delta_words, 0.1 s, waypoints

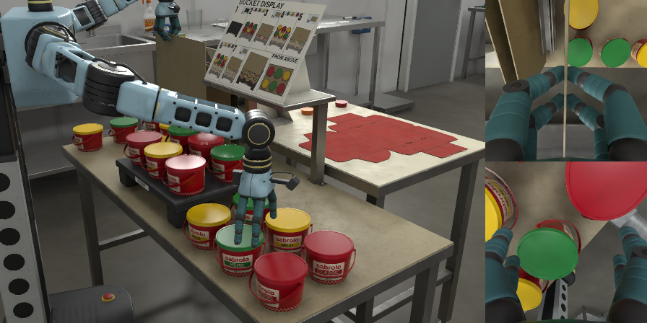R 26 540 983, 0 100 0, -34 0 -94, 112, tips 19 -66 131, 19 66 131, -19 66 131, -19 -66 131. L -289 282 2011, 0 100 0, -82 0 -58, 0, tips 19 6 129, 19 -6 130, -19 -6 130, -19 5 130. Base. Camera 675, 0 37 93, 100 1 0

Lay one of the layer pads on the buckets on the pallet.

R left 2 up 1 near 1 cw 1t500500501i500500500m500500500r500500500 L left 2 up 2 near 1 cw 1t500473481i500541461m500541462r500459462 B440481499
